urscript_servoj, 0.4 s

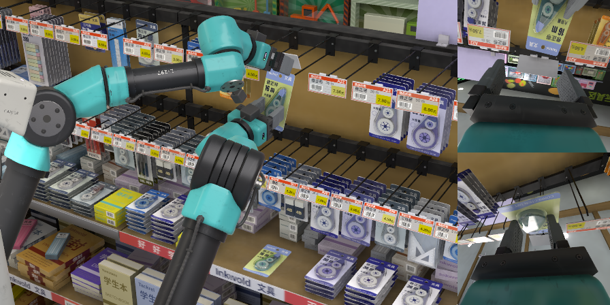R joints -21 38 96 -154 59 151, 777 -7 474, 98 -9 18, 6 98 17, 46. L joints -36 34 68 -59 44 52, 754 -22 604, 86 -7 -50, 9 100 0, 94. Camera -614 -926 1187, 72 54 -44, 59 -81 -3
servoj([-0.3633, 0.6614, 1.6680, -2.6923, 1.0265, 2.6320]) # right
rq_move(130) # right
servoj([-0.6305, 0.5999, 1.1786, -1.0274, 0.7616, 0.9061]) # left
rq_move(0) # left

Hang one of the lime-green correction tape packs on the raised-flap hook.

servoj([-0.3446, 0.6932, 1.6299, -2.7110, 1.0151, 2.6436]) # right
rq_move(147) # right
